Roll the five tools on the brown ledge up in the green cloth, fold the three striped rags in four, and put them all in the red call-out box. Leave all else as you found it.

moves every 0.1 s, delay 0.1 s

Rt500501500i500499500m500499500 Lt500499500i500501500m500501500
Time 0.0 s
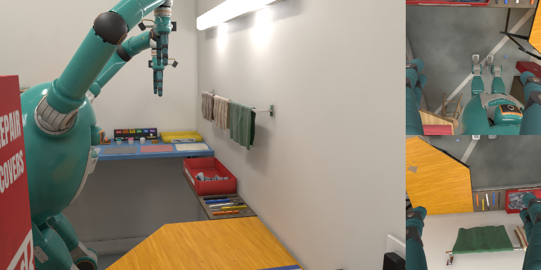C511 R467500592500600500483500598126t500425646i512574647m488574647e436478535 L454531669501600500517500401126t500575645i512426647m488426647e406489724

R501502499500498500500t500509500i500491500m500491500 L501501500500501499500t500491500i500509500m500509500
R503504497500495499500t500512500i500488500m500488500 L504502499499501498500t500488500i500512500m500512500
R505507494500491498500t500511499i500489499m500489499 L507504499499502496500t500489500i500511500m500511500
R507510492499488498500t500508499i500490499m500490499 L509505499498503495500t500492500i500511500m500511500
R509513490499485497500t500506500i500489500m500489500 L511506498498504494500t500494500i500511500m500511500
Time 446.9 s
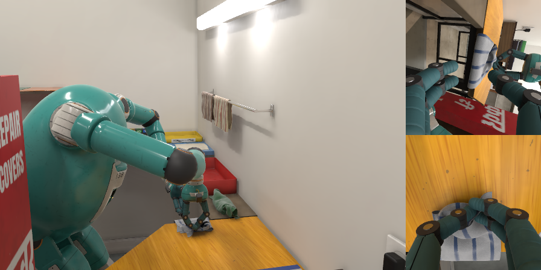C511 R494638563502600494403500474000t500495643i512502643m488508645e485567494 L484640616538534414514406469040t500529646i512471647m488472647e437567713

R499488508496501499500
R499488509495501499500
R499489510496501499500
R499490510496501499500
R499491510495501499500
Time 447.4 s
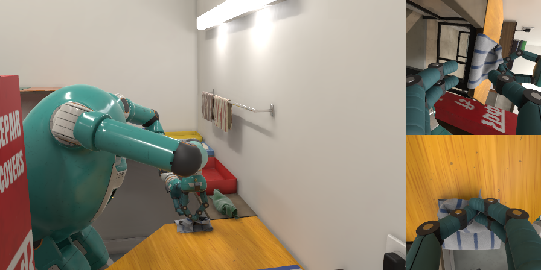C511 R494631568503599486403500476000t500495643i512502643m488508645e488564501 L484640616538534414514406469040t500529646i512471647m488472647e437567713

R499493511495501499500
R499494511496501499500
R498496511496502499500
R498497512496502499500
R498497513496502499500e503494521
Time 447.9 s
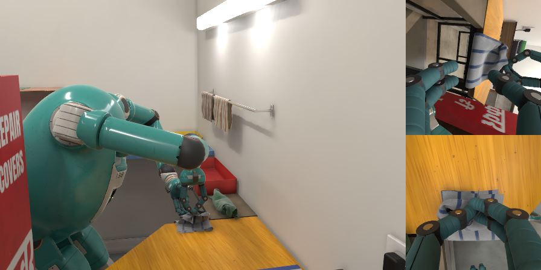C511 R493627574505597478402500479000t500495643i512502643m488508645e491563512 L484640616538534414514406469040t500529646i512471647m488472647e437567713

R498498512496502499500e503491522
R498499512496502499500e502491521
R498499511497502499500e501492519
R499499509498501499500e500495515
R499500506498501500500
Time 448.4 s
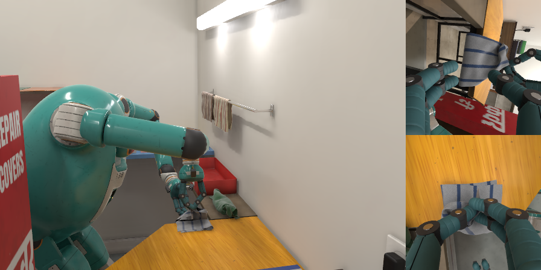C511 R492626580505596471402500482000t500495643i512502643m488508645e492559523 L484640616538534414514406469040t500529646i512471647m488472647e437567713

R500500503
hold
hold
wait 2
R500501499501500500500
R500502498502500500500
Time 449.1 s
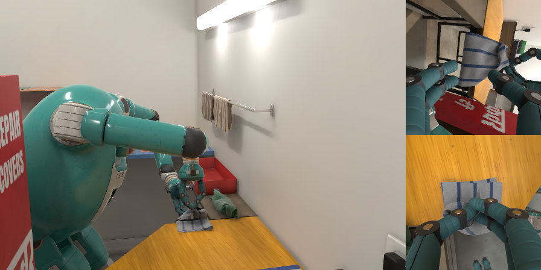C511 R492626581505595470401500483000t500495643i512502643m488508645e492558526 L484640616538534414514406469040t500529646i512471647m488472647e437567713

R500503497503500500500
R501504496503500501500
R501506496504500501500
R501506495504500501500
R501506494505499501500
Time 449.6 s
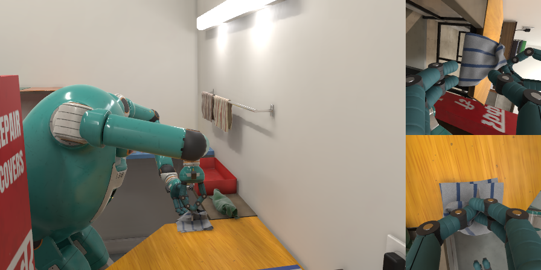C511 R492628580504597475401500483000t500495643i512502643m488508645e492560521 L484640616538534414514406469040t500529646i512471647m488472647e437567713

R501506494505499500500
R501507493505500500500
R501507493504500501500
R502507493504500501500
R501507492505500501500
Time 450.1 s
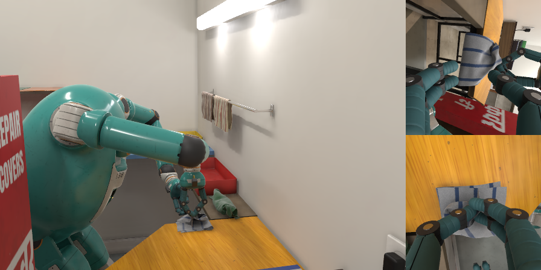C511 R493632576504599483402500482000t500495643i512502643m488508645e491562513 L484640616538534414514406469040t500529646i512471647m488472647e437567713

R501507492505500501500
R502506492505500501500
R502507492504500501500
R501506493504500501500
R501505494
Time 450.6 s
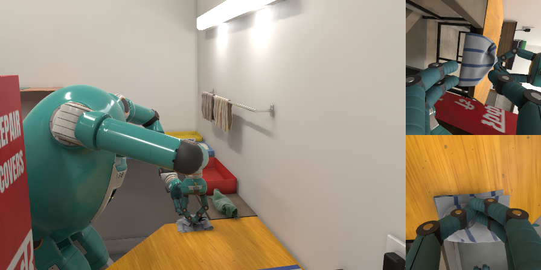C511 R494636572502600492402500482000t500495643i512502643m488508645e489564504 L484640616538534414514406469040t500529646i512471647m488472647e437567713

R501504496502500500500
hold
hold
hold
hold
R502501501
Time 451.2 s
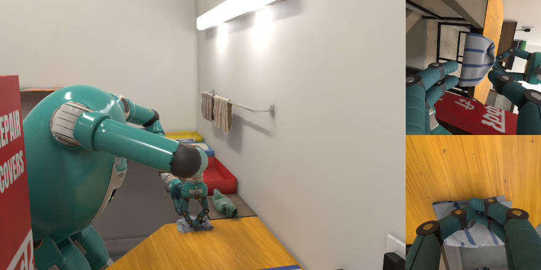C511 R494637570501600495402501482000t500495643i512502643m488508645e488565501 L484640616538534414514406469040t500529646i512471647m488472647e437567713

R503502501501501501500
R504503502
R503503502
R502504502501500500500
R502504501
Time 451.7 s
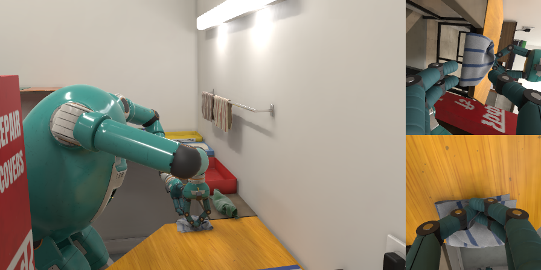C511 R496639571501600496401500483000t500495643i512502643m488508645e488566501 L484640616538534414514406469040t500529646i512471647m488472647e437567713

R502504500
R501505500
hold
hold
hold
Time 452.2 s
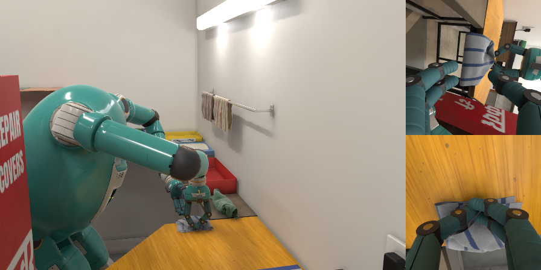C511 R496641571501600497401500483000t500495643i512502643m488508645e488567501 L484640616538534414514406469040t500529646i512471647m488472647e437567713

hold
Rt500503497i500502500m500497498
R499500500t500486502i500517503m500512501
Rt500475502i500527503m500522501
R499500500t500473503m500523502
R498500500t500482501i500517501m500516501
hold
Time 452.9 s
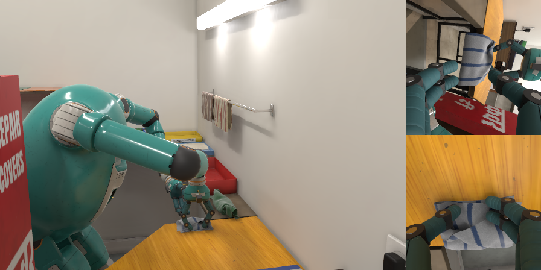C511 R496641571501600497401500483039t500471645i512527646m488528647e488567501 L484640616538534414514406469040t500529646i512471647m488472647e437567713

R499500500
R499500499
R498500499
hold
R499501500
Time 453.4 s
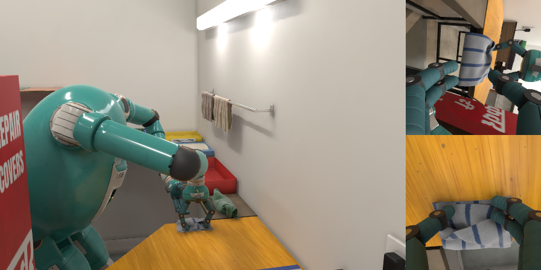C511 R495641571501600497401500483050t500466645i512533647m488532647e487567501 L484640616538534414514406469040t500529646i512471647m488472647e437567713

R499501500
R498500500
R498500500
hold
R499501500
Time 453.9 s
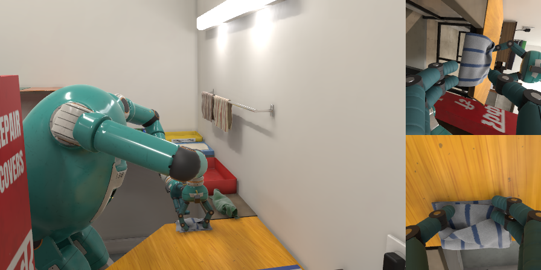C511 R494641571501600497401500483050t500466645i512533647m488532647e487568501 L484640616538534414514406469040t500529646i512471647m488472647e437567713

R498501500
R498500500m500501500
hold
hold
Rm500502500 L500501500t500503500i500497500m500497500
L500503499499499499500t500512500i500489500m500489500
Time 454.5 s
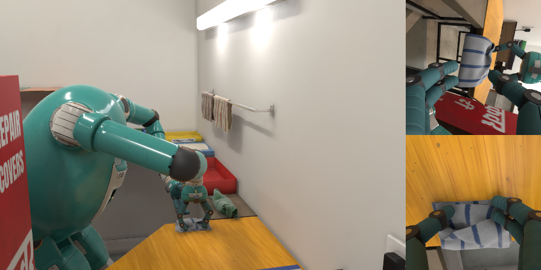C511 R494641571501600497401500483050t500466645i512533647m488532647e487568501 L484640616538534414514406469040t500529646i512471647m488472647e437567713

L500505498498498499500t500515500i500486500m500486500
L501506497497498499500
L501506496496498498500
L501507495496497498500
L501507494496497498500
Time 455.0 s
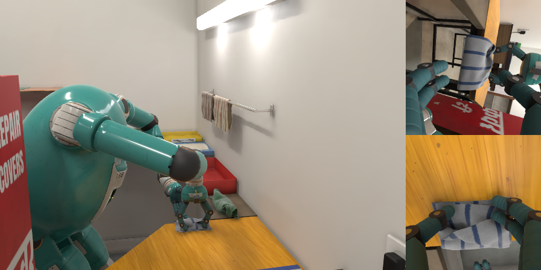C511 R494641571501600497401500483050t500466645i512533647m488534647e487568501 L484643615542529414512404474069t500544646i512458647m488458647e436572711

L501507493497498498500
L502506493497498498500
Rm500500499 L502505492496497498500
L502505492496497498500
L502505492497497498500
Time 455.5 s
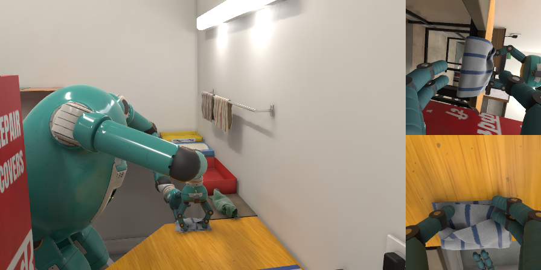C511 R494641571501600497401500483050t500466645i512533647m488533646e487568501 L485646611547521414510402482070t500544646i512457647m488458647e434580708

Rm500500501 L502505492497497498500
L502503491496498498500
L502502490497498498500
L502503489
L503502488
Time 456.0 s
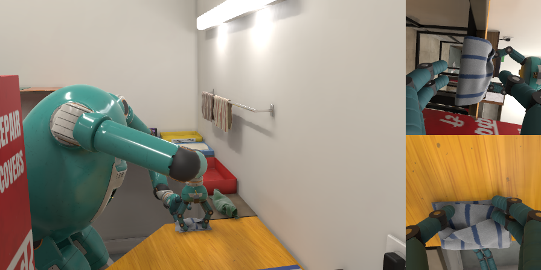C511 R494641571501600497401500483050t500466645i512533647m488533647e487568501 L486648606551514415507401488070t500544646i512457647m488458647e432588705

L504502487500500500500
L504502486
L505501486
L504501486
L503500486
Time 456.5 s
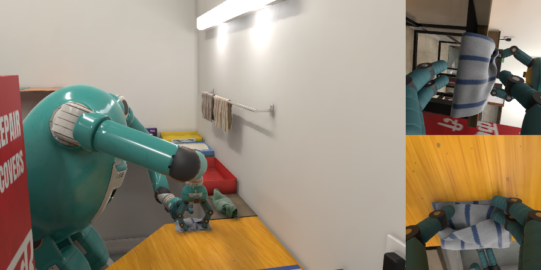C511 R494641571501600497401500483050t500466645i512533647m488533647e487568501 L489648599551514415507401488070t500544646i512457647m488458647e433594701

L502497487
L502494489
Rm500499500 L501492494
L500491498
L500491501
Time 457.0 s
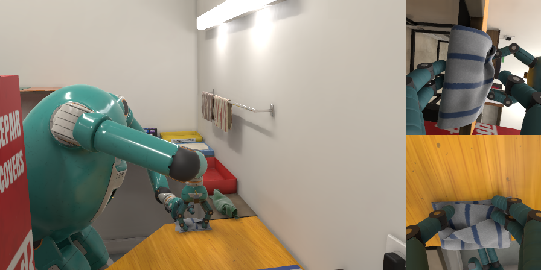C511 R494641571501600497401500483050t500466645i512533647m488533647e487568501 L490646593551514415507401488070t500544646i512457647m488458647e432597698

Rm500500499 L500493501
hold
hold
hold
Rm500500501 L500499502t500492500i500508500m500508500
L500499503499500500500t500488500i500512500m500512500
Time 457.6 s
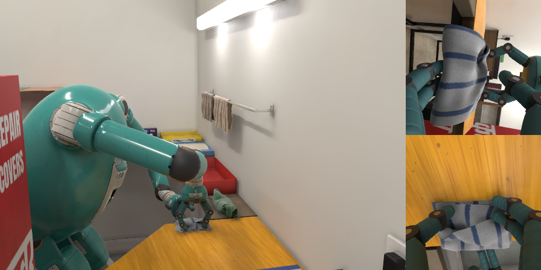C511 R494641571501600497401500483050t500466645i512533647m488533646e487568501 L490643594551514415507401488070t500544646i512457647m488457647e431596700

L499499503t500488500i500512500m500512500
L499499503t500488500i500512500m500512500
L499499503t500488500i500512500m500512500
L499499503t500496499i500503499m500503499
L499499503t500490497i500508498m500508498
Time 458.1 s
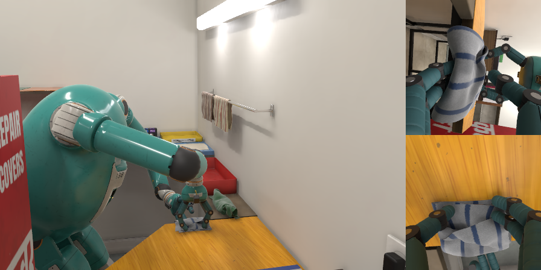C511 R494641571501600497401500483050t500466645i512533647m488533647e487568501 L489643595551514415507401488036t500527646i512474647m488474647e431594701

Rm500501500 L500499503t500489497i500508498m500509498
L500499502t500490497
L499498502t500503501i500498501m500498501
L499498502t500506503i500498502m500497502
L500498502
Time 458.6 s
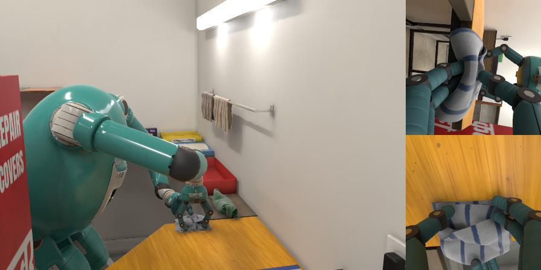C511 R494641571501600497401500483050t500466645i512533647m488533647e487568501 L489642597551514415507401488017t500516643i512482645m488482645e431593702

L500497502
L499497502
L499497502
L500497502
Rm500500499
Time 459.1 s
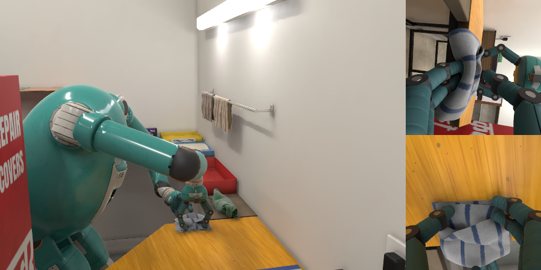C511 R494641571501600497401500483050t500466645i512533647m488533647e487568501 L489641598551514415507401488025t500522646i512480647m488479647e431592703

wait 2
Rm500500501
Rm500500501 Lt500494500i500506500m500506500
L500501500
L500502500t500494500i500506500m500506500
L500503499t500494500i500506500m500507500
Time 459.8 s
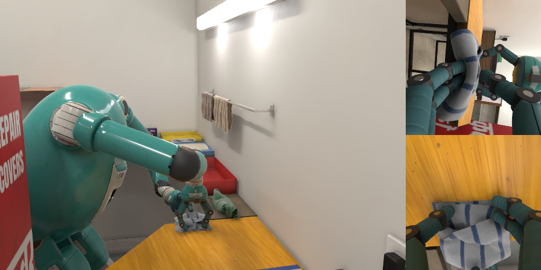C511 R494641571501600497401500483050t500466645i512533647m488533647e487568501 L489640598551514415507401488017t500517646i512484647m488483647e431591703

L500503499t500494500i500506500m500506500
L500503500t500494500i500506500m500507500
L500503500t500494499i500506499m500507499
Lt500494499i500506499m500507499
L500502499t500494499i500507499m500507499
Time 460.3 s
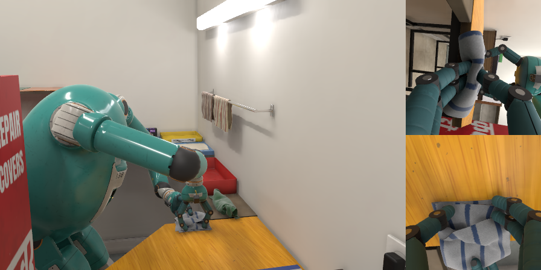C511 R494641571501600497401500483050t500466645i512533647m488533647e487568501 L489642598551514415507401488002t500510646i512491647m488491648e431592702

Lt500499499m500508499
Lt500497499i500503499m500506499
Lt500489496i500508497m500509496
Lt500482492i500512494m500512493
Lt500478489i500516492m500516491
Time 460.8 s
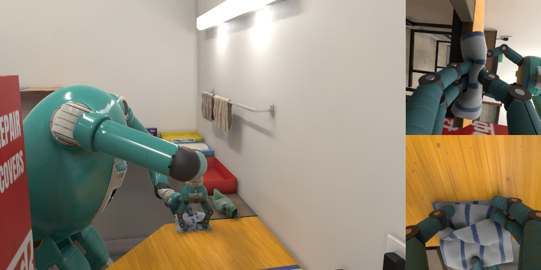C511 R494641571501600497401500483050t500466645i512533647m488533647e487568501 L489643598551514415507401488000t500510647i512492648m488494648e431592702

hold
Rm500501500
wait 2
R500496499
R500491498 L500499501501500500500
R500485496501500500500 L500496501502500501500
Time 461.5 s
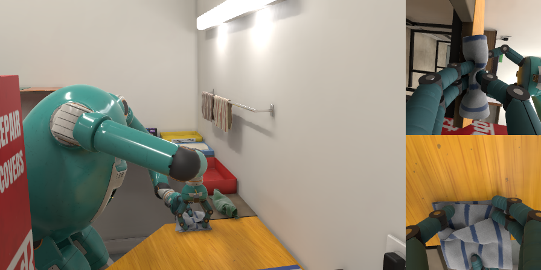C511 R494640571501600497401500483050t500466645i512533647m488533647e487567500 L489642598551514415507401488000t500508646i512493647m488494647e431592702

R500483494502500500500 L500493500503500501500
R501482488505500500500m500499500 L501486498505500501500
R500482483507500500500 L502480496506500501500
R500483479508500500500 L502474494507500501500
R500484478508500500500 L501472493506501501500
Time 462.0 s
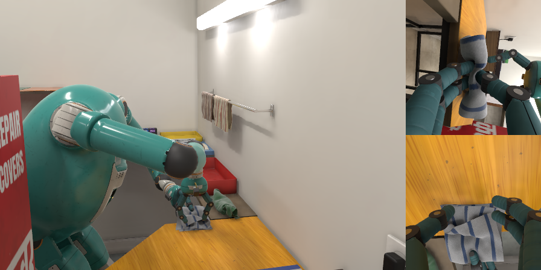C511 R494631566501600503401502483050t500466645i512533647m488533647e486563491 L489637597551521416509402481000t500508646i512493647m488494647e426592704

R499486476509500500500 L501472497506501501500
R498488475509500500500 L503473499507500501500
R498489475509500500500 L504475499507499501500
R498489476509501500500 L504476498507499501500
R498491478508501500500 L504477499507500501500
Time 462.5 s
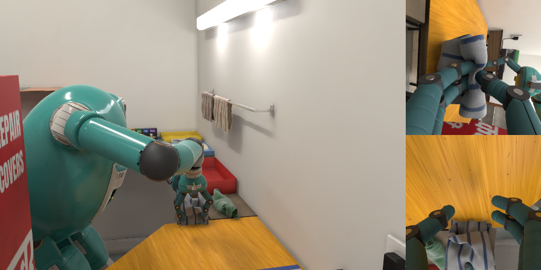C511 R493623552502598521402505484050t500466645i512533647m488533647e475558470 L490621595550534420511406467000t500508646i512493647m488494647e407605695

R497492481508500500500e477487474 L504479501506500501500
R496492484508500501500 L504481506505500501500
R496493485507500501500 L503482512504500501500
R496493487506500501500 L503484517503500501500
R496494489506501501500 L503486522503500501500
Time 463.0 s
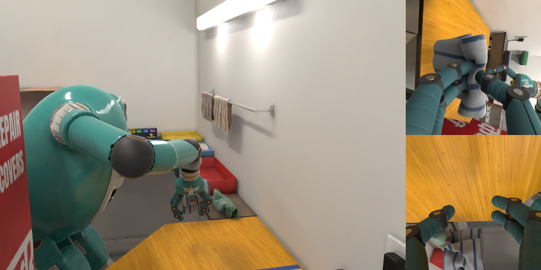C511 R491618543501594535401507485050t500466645i512533647m488533647e462552456 L492610599550542424513410458000t500508646i512493647m488494647e412605694

R496495491506501500500 L503488524503500501500
R497496493505500500500 L502490524503500500500e500472522
R497497495504500500500 L502493520503500500500e499475519
R498498497503500501500 L501495515e498483512
L501498508e498492505
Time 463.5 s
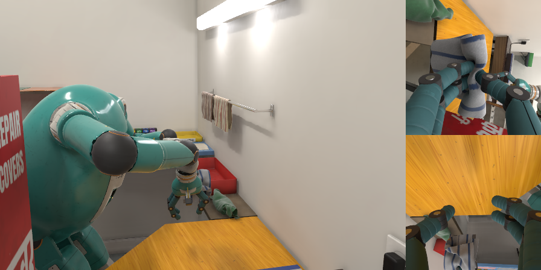C511 R489616539501590543401508486050t500466645i512533647m488533647e454548450 L493605611549547427514413453000t500508646i512493647m488494647e413592705

R500500500501500500500 Le499498501
hold
hold
hold
hold
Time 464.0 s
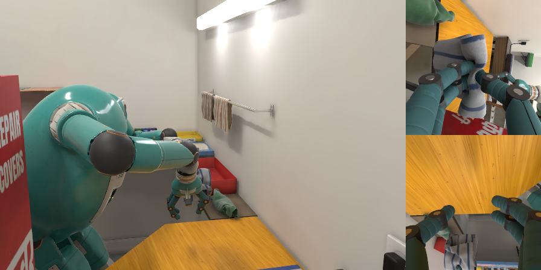C511 R489616539501589545401508486050t500466645i512533647m488533647e453548449 L493605612549547427514413453000t500508646i512493647m488494647e413590707

hold
hold
hold
hold
hold
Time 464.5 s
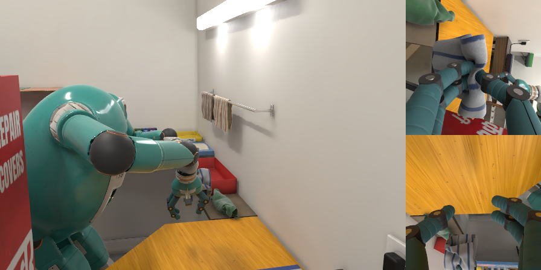C511 R489616539501589545401508486050t500466645i512533647m488533647e453548449 L493605612549547427514413453000t500508646i512493647m488494647e413591707

hold
L500499501
L500498505
L500496510
L500494517
